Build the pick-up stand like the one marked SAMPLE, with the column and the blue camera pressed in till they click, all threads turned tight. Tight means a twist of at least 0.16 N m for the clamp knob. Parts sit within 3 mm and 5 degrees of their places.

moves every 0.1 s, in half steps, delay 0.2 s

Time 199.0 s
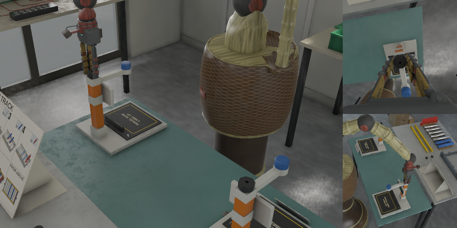C533 R427686606500600500453500588040e506549624

hold
R503496503500500500513
hold
hold
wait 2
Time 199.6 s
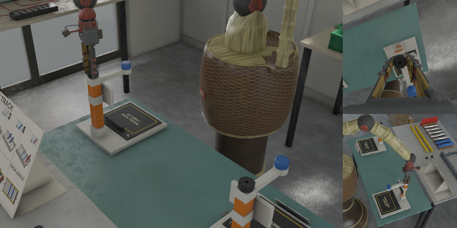C533 R427686606500600500457500590040e506549624

hold
R501498501500494500500
R501498501500470500500
R501498501500438500500
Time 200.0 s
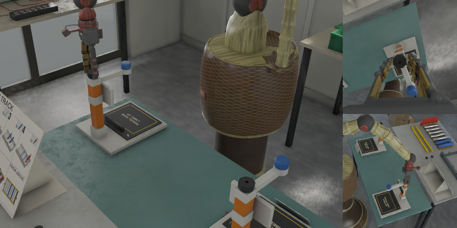C533 R427685606500600500457500590053e506549624

R503496503500408500500
R503496503500390500500
R503496503500380500500
R501498501500378500500
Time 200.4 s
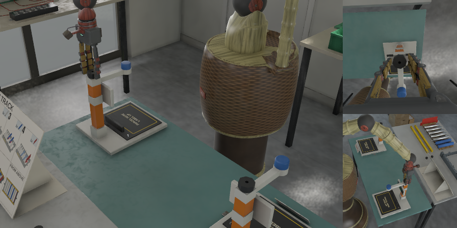C533 R427686606501600500420500561053e506549624

R501498501500378500500
R501496501500378500500
R503496503500378500500
R503496503500378500500
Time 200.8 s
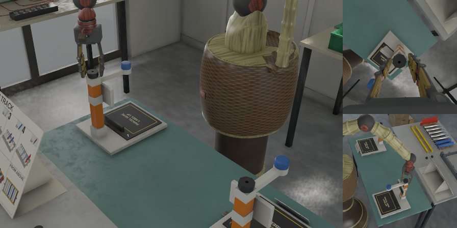C533 R427686606501600500402501481053e506549624

R503498503500378500500
R501496501500378500500
R501496501500378500500
R501496501500378500500
